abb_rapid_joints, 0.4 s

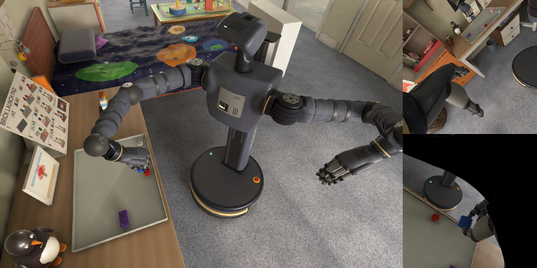R joints 90 23 -81 58 122 -110 -105, 550 -137 179, 0 0 -100, -85 53 0, 15, tips 15 26 124, 15 66 125, 7 45 63, -10 43 56, -22 42 51. L joints 92 126 -61 116 132 -92 -44, 222 470 285, 0 0 -100, -71 70 0, 96, tips 15 12 123, 21 -106 124, 4 -106 125, -13 -107 122, -28 -104 102. Torso joints 548. Base. Camera 809 326 902, -55 -38 -74, -58 81 2
T_ROB_R: MoveAbsJ [90.5,23.1,-81.3,57.7,121.5,-110.3,-104.8], vmax, fine, tool0;
T_ROB_R: g_MoveTo 14.5;
T_ROB_R: Set_thumb [15.4,25.8,124.0];
T_ROB_R: Set_index [14.8,65.5,125.3];
T_ROB_R: Set_middle [6.8,45.1,62.5];
T_ROB_R: Set_ring [-10.0,43.3,55.7];
T_ROB_R: Set_little [-21.7,41.7,50.9];
T_ROB_L: MoveAbsJ [92.5,125.9,-61.5,116.1,131.5,-92.3,-44.0], vmax, fine, tool0;
T_ROB_L: g_MoveTo 96.0;
T_ROB_L: Set_thumb [15.1,12.0,123.1];
T_ROB_L: Set_index [21.1,-105.7,124.2];
T_ROB_L: Set_middle [4.0,-106.2,125.3];
T_ROB_L: Set_ring [-12.5,-106.9,121.6];
T_ROB_L: Set_little [-28.1,-104.4,102.2];
Set_torso [548.2];
Set_base [0.0,0.0,0.0];

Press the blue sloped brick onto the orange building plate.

T_ROB_R: MoveAbsJ [90.4,22.7,-81.4,56.7,121.4,-110.6,-105.3], vmax, fine, tool0;
T_ROB_R: g_MoveTo 0.3;
T_ROB_R: Set_thumb [18.7,60.1,110.1];
T_ROB_R: Set_index [21.6,30.3,109.3];
T_ROB_R: Set_middle [6.8,44.4,63.1];
T_ROB_R: Set_ring [-10.3,42.8,55.8];
T_ROB_R: Set_little [-20.9,40.9,51.8];
T_ROB_L: MoveAbsJ [92.3,125.5,-61.6,116.0,131.3,-92.2,-43.8], vmax, fine, tool0;
Set_base [-73.6,0.1,-0.2];
